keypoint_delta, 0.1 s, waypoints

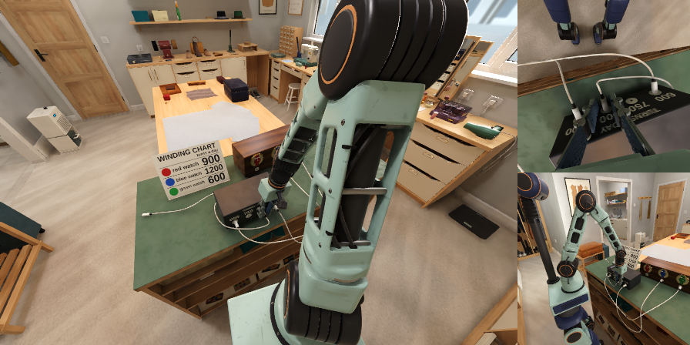R 25 607 392, -20 98 1, -88 -18 -45, 28. Camera 1558, 0 70 71, 100 0 0

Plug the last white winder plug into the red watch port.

R501494501500500498500500498
